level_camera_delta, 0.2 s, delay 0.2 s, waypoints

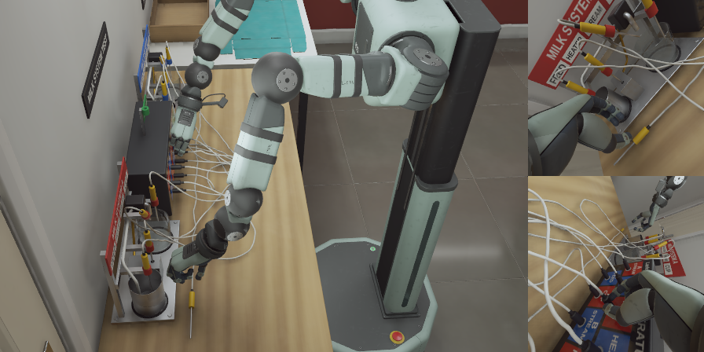R -214 940 1107, -33 94 3, -7 1 -100, 0, tips 14 31 103, 16 49 104, 6 38 52, -8 31 49. L -150 957 713, 1 100 -1, 100 -1 5, 21, tips 13 -23 104, 20 -57 105, 5 -56 105, -9 -33 55. Base. Camera 1039, 1 68 73, 100 -1 0

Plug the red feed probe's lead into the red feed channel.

R496501502500500501501t501513495i501490496m500500500r500501500 L499500500500500500501t500500500i500500500m501499500r500500500 B500500500
